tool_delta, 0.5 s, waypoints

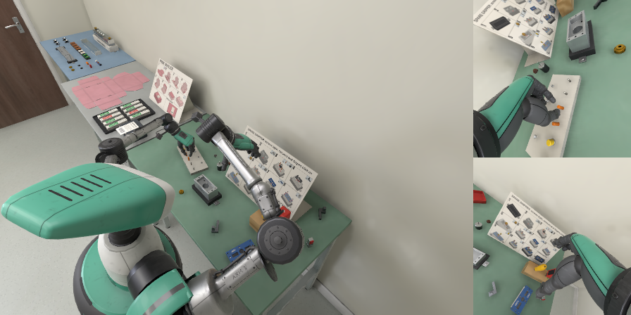R -3 621 627, 0 100 0, 77 0 64, 96, tips 15 -12 123, 21 106 124, 4 106 125, -13 107 122, -28 104 102. L -276 973 1029, -1 100 0, -94 -1 33, 6, tips 15 -32 125, 15 -62 126, 6 -44 74, -10 -40 66, -21 -39 59. Base. Camera 1036, -1 70 72, 100 1 0

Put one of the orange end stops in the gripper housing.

R500500500 L500497535500500500501t500500500i500499500m500500500r500500500l500500500 B500500500
